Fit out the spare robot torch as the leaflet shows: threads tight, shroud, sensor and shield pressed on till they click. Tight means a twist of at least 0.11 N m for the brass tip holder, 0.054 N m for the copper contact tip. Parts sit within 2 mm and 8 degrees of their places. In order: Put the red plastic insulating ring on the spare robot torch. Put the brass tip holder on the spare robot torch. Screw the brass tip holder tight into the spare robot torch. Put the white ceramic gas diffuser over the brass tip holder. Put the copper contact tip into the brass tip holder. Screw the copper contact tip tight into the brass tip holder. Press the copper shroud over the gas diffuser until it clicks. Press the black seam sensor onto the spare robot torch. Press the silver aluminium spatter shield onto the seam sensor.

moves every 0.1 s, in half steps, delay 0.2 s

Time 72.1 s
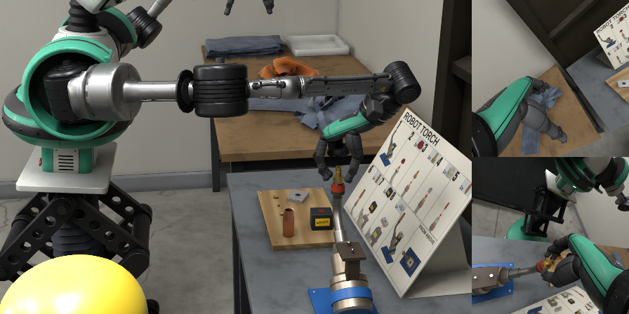C522 R545631546499600500411500545026t515526624i524567626m506567625r490540566l479539559e489582525 L505579710500600499400500492096t515512623i521394624m504394625r487393622l472396602e427593729

R500500500
hold
hold
Rt500505500i499493500m500495500
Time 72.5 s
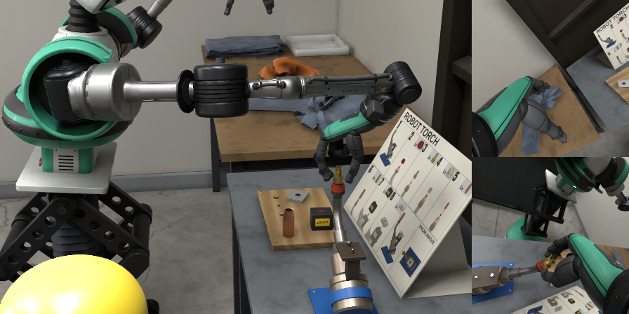C522 R545631546499600500411500545026t515526624i524567626m506567625r490540566l479539559e489582525 L505580710500600499400500492096t515512623i521394624m504394625r487393622l472396602e427593729

hold
Rt500505500i500493500m500495500
Rt500504500i500493500m500495500
Rt500502500i500493500m500495500
Rt500499500i500498499m500495500
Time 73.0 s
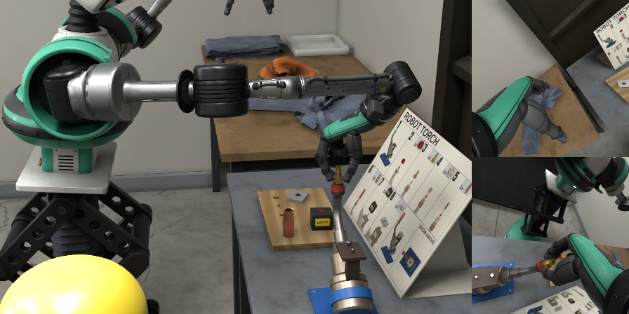C522 R545631546499600500411500545016t515530625i524561626m506563625r490540566l479539559e489582525 L505579710500600499400500492096t515512623i521394624m504394625r487393622l472396602e427593729

Rt500503499i499495498m500499499
Rt500508498i499494498m500498499r500500499l500500499
Rt501511497i499493498m500497498r500500497l500500497
hold
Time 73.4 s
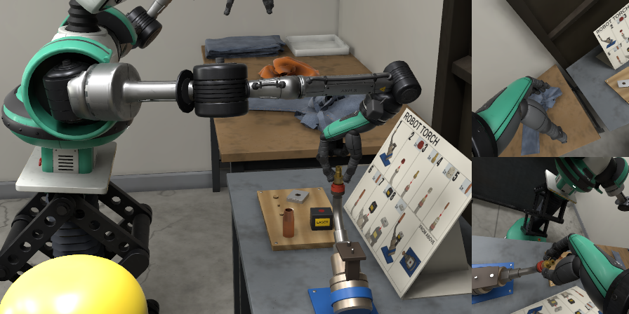C522 R545631546499600500411500545014t515530625i524558626m507559626r490540566l479539559e489582525 L505579710500600499400500492096t515512623i521394624m504394625r487393622l472396602e427593729

R500500500500522498500r500500497
R500500500500566498500r500500497l501501498e471492432
R500500498500604498500i498493498l501501498
R500500498500620498500r500500497l501501498
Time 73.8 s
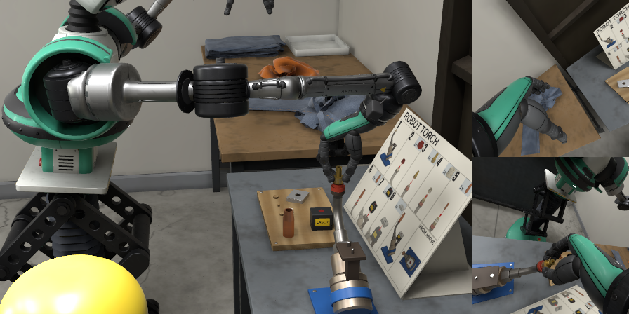C522 R545631546500600499413500549011t515532624i525558626m507559625r490540563l479539557e489582524 L505580710500600499400500492096t515512623i521394624m504394625r487393622l472396602e427593729

R500498498500622498500t502510497m499496498r500500497l500500498e417488385
R500498498502622498500t503511497i498492497l500500498
R500500500502622498500t503512497i498491497m499495498r500501498l500500498
R500500500502618498500l500501498e417492428
